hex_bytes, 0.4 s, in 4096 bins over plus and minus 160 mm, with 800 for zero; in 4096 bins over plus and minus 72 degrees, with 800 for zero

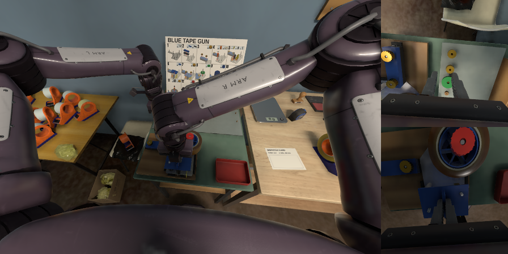R -48 479 203, 0 100 0, 100 0 -10, 5. L -150 476 431, 0 100 0, 10 0 99, 30. Base. Head 6 53. Camera 1437, 0 80 60, 100 0 0

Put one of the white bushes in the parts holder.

80680D6E3800800800FF8800800800800800800BAF800800800800800
